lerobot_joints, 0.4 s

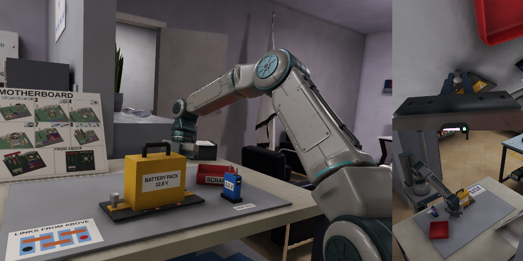R joints 21 44 29 75 -6 77 54, 623 15 35, -20 23 -95, -75 -66 0, 20. Torso joints 571. Base. Camera -85 383 289, 85 -52 -12, -52 -85 6
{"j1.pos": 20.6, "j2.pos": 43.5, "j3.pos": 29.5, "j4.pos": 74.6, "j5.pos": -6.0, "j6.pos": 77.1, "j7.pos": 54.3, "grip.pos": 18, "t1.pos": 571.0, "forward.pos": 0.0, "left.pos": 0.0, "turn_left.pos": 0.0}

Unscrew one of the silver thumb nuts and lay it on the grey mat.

{"j1.pos": 20.6, "j2.pos": 43.5, "j3.pos": 29.5, "j4.pos": 74.5, "j5.pos": -6.0, "j6.pos": 77.1, "j7.pos": 54.3, "grip.pos": 30, "t1.pos": 571.0, "forward.pos": 0.1, "left.pos": 0.0, "turn_left.pos": 0.0}
